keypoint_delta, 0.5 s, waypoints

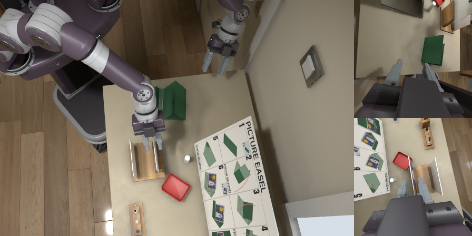R -46 987 246, 13 84 -52, -99 7 -15, 30. L 163 1016 541, -27 80 -53, -95 -31 0, 56. Base. Camera 1140, 3 95 33, 100 -3 0

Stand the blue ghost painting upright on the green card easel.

R504509500496500499495499499 L500500500500500500500500500
